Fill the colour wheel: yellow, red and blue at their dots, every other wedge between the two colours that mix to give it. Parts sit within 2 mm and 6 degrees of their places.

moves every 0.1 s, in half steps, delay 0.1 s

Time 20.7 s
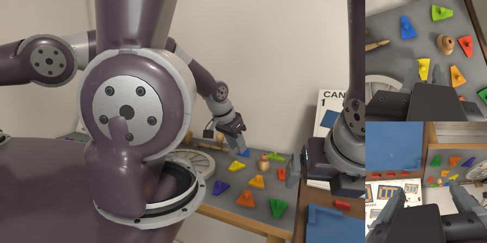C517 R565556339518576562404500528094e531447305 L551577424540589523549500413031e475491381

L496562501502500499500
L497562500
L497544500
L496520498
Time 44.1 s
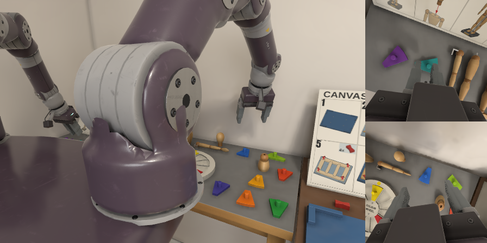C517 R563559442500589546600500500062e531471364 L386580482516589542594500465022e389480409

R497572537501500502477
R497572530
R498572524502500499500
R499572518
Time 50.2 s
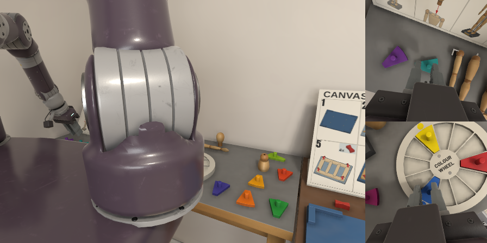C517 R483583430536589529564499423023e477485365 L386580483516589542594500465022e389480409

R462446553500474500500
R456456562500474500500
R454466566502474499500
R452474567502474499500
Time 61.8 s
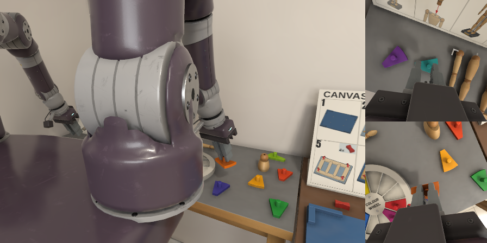C517 R534574403531592523572494431012e506464350 L386580482516589542594500465022e389480410

R480496537499464498500
R480498537499462498500
R480498537499464498500
R480500537500464500500
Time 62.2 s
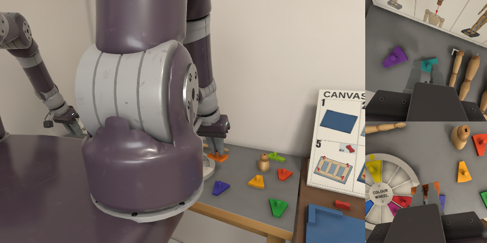C517 R530573412525592530588491453012e506463355 L386580482516589542594500465022e389480410

R480504537500464500500
R480506537500464497500
R480508534500464497500
R482512533499464498500
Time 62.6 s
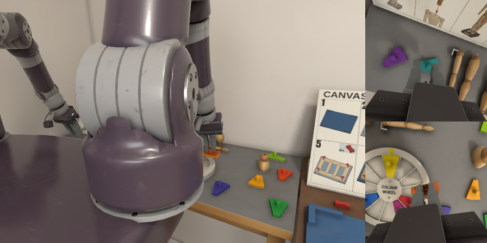C517 R525575420517592535597490479012e507463362 L386580482515589542594500465022e389480410

R482518530500464500500
R483524527502464499500
R488530521500464497500
R492532513500466497500
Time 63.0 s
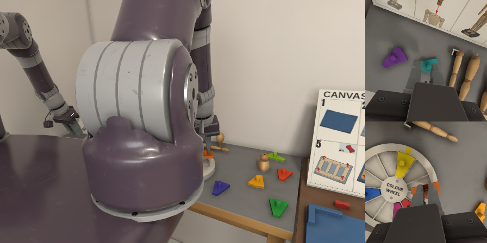C517 R521580427508592537599489506012e509465371 L386580483515589542594500465022e389480410

R496522505502478499500
hold
hold
hold
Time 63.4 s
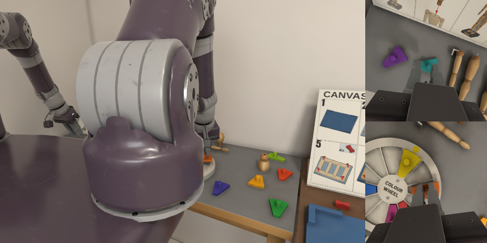C517 R520583429504592539597488519012e511469374 L386580482516589542594500465022e389480410

R496510498498500501500
R490518500
R488514501500498503500
R490504500502500506500
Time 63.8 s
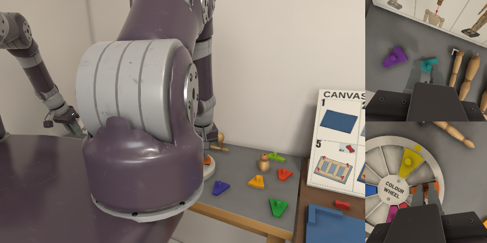C517 R519586429503593538597489520012e510470375 L386580483516589542594500465022e389480410

R496502498501500512500
R500504497501500514500
R504508495501500514500
R505506496501500512500
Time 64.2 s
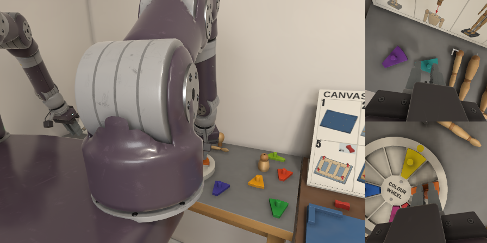C517 R518587429495592538598497520012e513471377 L387580482516589542594500465022e389480409

R502504496499500506500
hold
hold
hold
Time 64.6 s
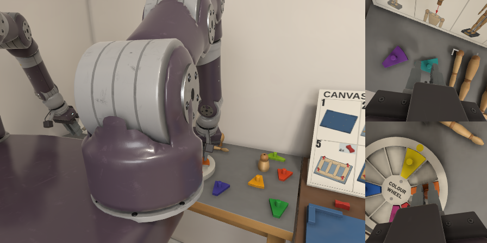C517 R518587429492592538598501520012e515472377 L386580482516589542594500465022e389480410

R500502497500500500511
hold
hold
R502500496
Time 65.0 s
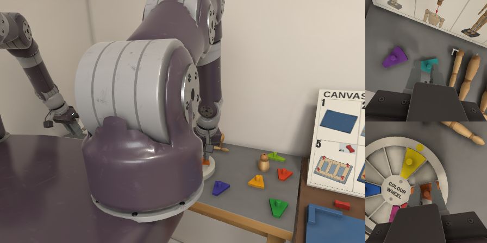C517 R518588429491592538598501520023e515472377 L386580483516589542594500465022e389480410

R508486494500502500500
R517460493500508500500
R538444487503512500500
R561444478503512500500
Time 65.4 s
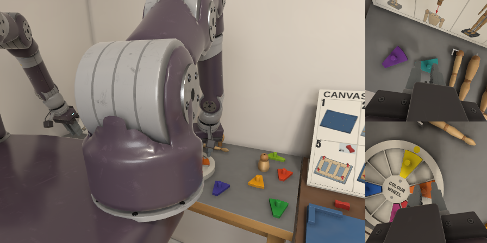C517 R521582429493592538599501516023e515469376 L386580483516589542594500465022e389480410

R577452473503512500500
R588460471502514499500
R592470470502514499500
R594478469502512499500
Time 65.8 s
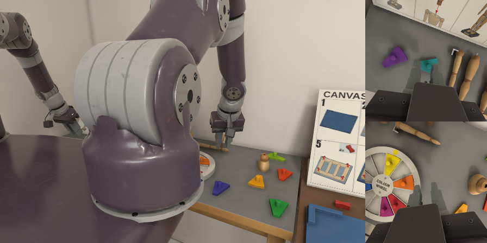C517 R538572424497591541600501507023e523461368 L387580482516589542594500465022e389480410

R595484467500512500500
R594490469500512500500
R596498469502514499500
R596504469503514498500
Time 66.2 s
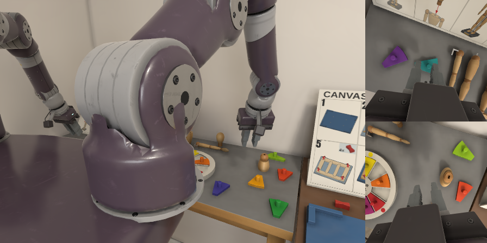C517 R558570418500591542600501498023e533460361 L386580482516589542594500465022e389480410

R594512469502512499500
R592524470502512499500
R577536476502514499500
R550548483503514498500
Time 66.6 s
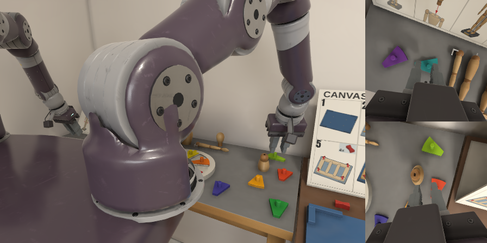C517 R578574412504590543599501488023e544466357 L387580482516589542594500465022e389480410

R526540491503510498500
R509520496
hold
hold
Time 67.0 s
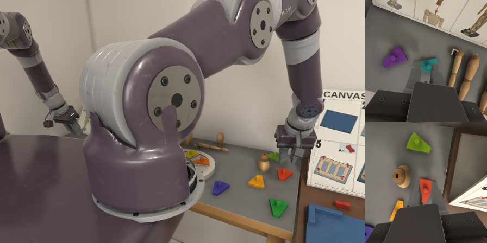C517 R584581411507590544598501483023e549473357 L387580482515589542594500465022e389480410

hold
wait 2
R497498500
hold
hold
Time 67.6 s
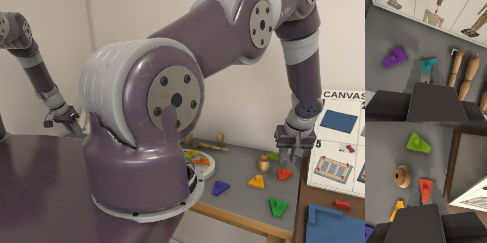C517 R584581411507590544598500483023e549473357 L387580482515589542594500465022e389480410

hold
R497522500500500500508
R494544502
R496544501
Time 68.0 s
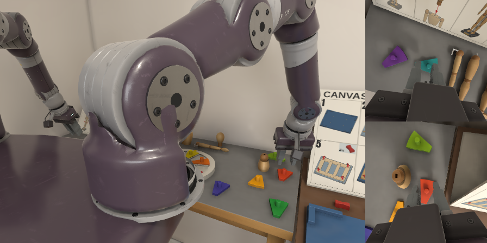C517 R583584411507590543598501483031e549475357 L387580482516589542594500465022e389480410

R499530498
R500516497
hold
hold
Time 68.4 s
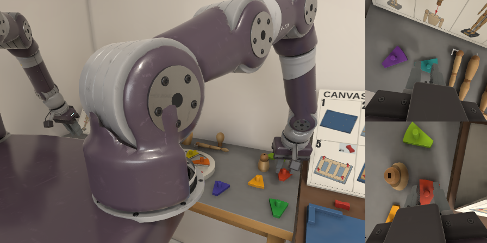C517 R583590411507590543598500483031e550480359 L387580482515589542594500465022e389480410

hold
R499498498500500500469
hold
hold
